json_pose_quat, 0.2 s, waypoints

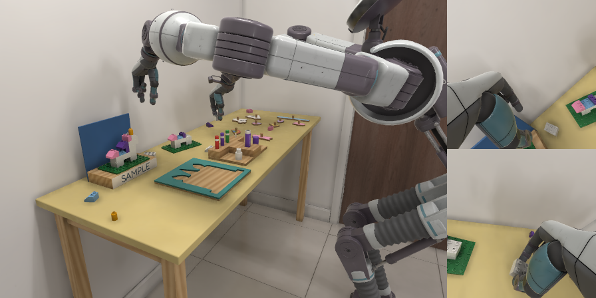R 801 -9 124, -2 0 -100, 81 -59 -1, 14, tips 21 34 153, 23 81 155, 9 55 78. L 900 349 256, 0 1 -100, -98 18 0, 26, tips 21 -26 153, 22 -90 155, 9 -54 93. Base. Camera 92 1189 461, 46 -82 -34, -87 -49 -1
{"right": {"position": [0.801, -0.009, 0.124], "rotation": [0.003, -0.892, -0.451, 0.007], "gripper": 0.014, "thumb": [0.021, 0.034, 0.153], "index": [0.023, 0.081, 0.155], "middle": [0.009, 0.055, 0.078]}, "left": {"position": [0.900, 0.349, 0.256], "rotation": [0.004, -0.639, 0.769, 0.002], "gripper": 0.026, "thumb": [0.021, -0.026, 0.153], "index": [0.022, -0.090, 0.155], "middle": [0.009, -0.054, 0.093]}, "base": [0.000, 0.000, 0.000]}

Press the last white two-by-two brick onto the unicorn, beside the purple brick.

{"right": {"position": [0.837, 0.036, 0.117], "rotation": [0.004, -0.860, -0.510, 0.003], "gripper": 0.000, "thumb": [0.022, 0.046, 0.150], "index": [0.025, 0.068, 0.151], "middle": [0.009, 0.055, 0.079]}, "left": {"rotation": [0.005, -0.638, 0.770, 0.003], "index": [0.021, -0.090, 0.155], "middle": [0.009, -0.054, 0.092]}}
